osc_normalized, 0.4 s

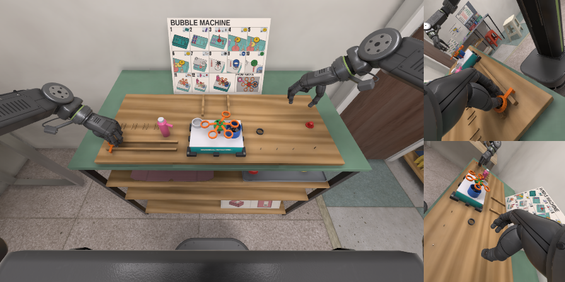R 538 -287 161, 0 1 -100, 37 93 1, 46, tips 13 10 104, 20 69 105, 5 69 106, -8 34 56, -18 34 49. L 461 343 39, -1 -6 -100, 21 98 -6, 0, tips 12 -31 105, 20 -44 106, 5 -45 106, -8 -34 55, -18 -33 50. Base. Head 0 54. Camera 126 0 522, 58 0 -82, 0 -100 0

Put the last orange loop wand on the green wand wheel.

[0.000, 0.000, 0.000, 0.000, 0.000, 0.000, -0.15, 0.000, 0.000, 0.000, 0.000, 0.000, 0.000, 0.000, 0.000, 0.000, 0.000, 0.000, 0.000, 0.000, 0.000, 0.000, 0.006, -0.018, 0.059, 0.000, 0.000, 0.000, 1.00, 0.001, -0.030, -0.009, -0.003, 0.005, -0.009, -0.003, 0.009, -0.005, 0.000, 0.004, -0.014, 0.006, 0.000, -0.013, 0.000, 0.000, 0.000, 0.000, 0.000]
